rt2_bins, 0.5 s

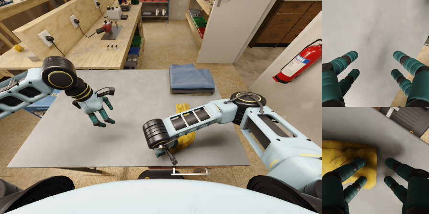R 264 -24 145, 10 -17 -98, -50 84 -20, 32, tips 19 -24 131, 19 24 131, -19 24 131, -19 -24 131. L 357 229 266, 0 -14 -99, -94 -34 5, 58, tips 19 37 131, 19 -37 131, -19 -37 131, -19 38 131. Base. Head 0 55. Camera 125 1 661, 57 0 -82, 0 -100 0

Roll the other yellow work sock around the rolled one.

0 131 124 124 127 127 128 181 128 128 128 128 128 128 128 128 128 128 128 128 128 128 128 128 128 128 122 128 128 128 128 128 128 128 128 128 128 128 128 128 128 128 128 128
